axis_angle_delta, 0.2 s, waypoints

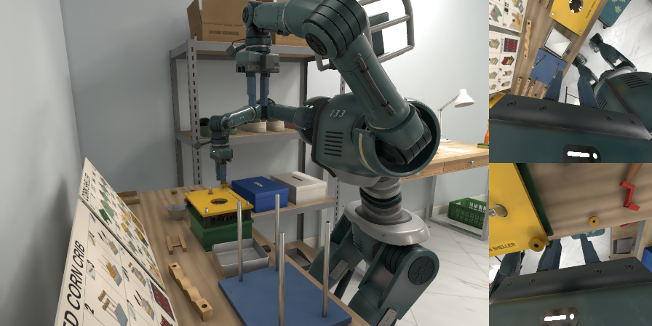R 405 -303 136, 0 1 -100, 25 -97 -1, 37. L 331 30 431, 1 0 -100, -86 -50 -1, 30. Base. Camera 508 849 455, -16 -96 -22, -99 17 -2

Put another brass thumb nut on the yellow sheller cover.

right position: 0.4 -3.7 -3.9; rotation: -0.57 -0.23 -0.79 1.0
left position: 0.0 0.0 -0.1; rotation: 0.48 -0.87 0.02 0.5
base: 0.0 0.0 0.0
